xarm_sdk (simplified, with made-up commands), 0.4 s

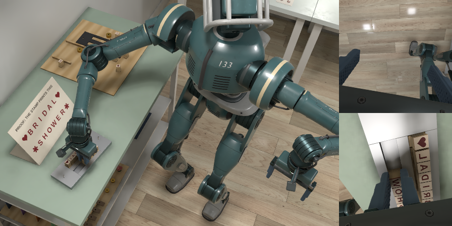R 537 -239 39, 1 0 -100, 12 -99 0, 17. L 295 433 302, 0 0 -100, 0 -100 0, 110. Base. Camera 1044 499 1456, -50 -35 -79, -63 78 5
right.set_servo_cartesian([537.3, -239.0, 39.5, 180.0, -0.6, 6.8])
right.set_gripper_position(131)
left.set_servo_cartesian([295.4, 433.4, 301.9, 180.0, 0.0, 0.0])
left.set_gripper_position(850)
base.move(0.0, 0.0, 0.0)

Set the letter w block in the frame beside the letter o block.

right.set_gripper_position(232)
left.set_servo_cartesian([295.8, 433.2, 301.7, 180.0, 0.0, 0.0])
base.move(-0.1, 0.0, 0.0)
